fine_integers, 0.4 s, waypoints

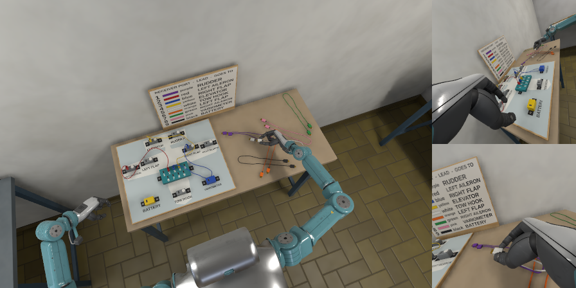R 613 -388 86, 32 78 -54, 93 -36 4, 4, tips 16 34 125, 15 60 126, 7 45 63. L 470 388 243, -3 -30 -95, -75 63 -18, 16, tips 15 -25 124, 15 -68 125, 7 -44 74. Base. Camera 94 21 1356, 41 -13 -90, -33 -94 -2
61299,-38825,8561,-19463,-13665,-11012,375,1561,3396,12450,1542,6035,12594,676,4508,6293,47016,38847,24260,12169,-26931,3989,1555,1514,-2540,12395,1522,-6812,12513,655,-4378,7435,0,0,0

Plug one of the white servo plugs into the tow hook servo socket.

60679,-40516,18531,-18964,-13516,-12756,0,1574,4124,12242,1652,5276,12366,678,4476,6516,47005,38853,24261,12172,-26934,3990,1557,1515,-2586,12398,1516,-6763,12519,650,-4347,7397,3,11,0
